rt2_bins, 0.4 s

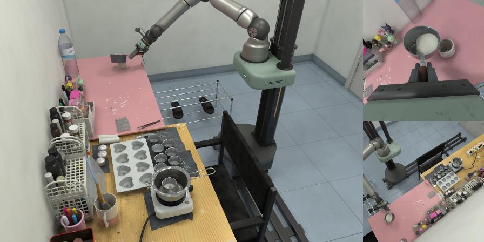R 706 -327 109, 76 6 -65, -31 -85 -43, 19. Base. Camera 858 1484 1011, -20 -76 -62, -97 25 0

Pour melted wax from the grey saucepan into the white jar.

0 128 128 128 128 128 128 255 128 128 128
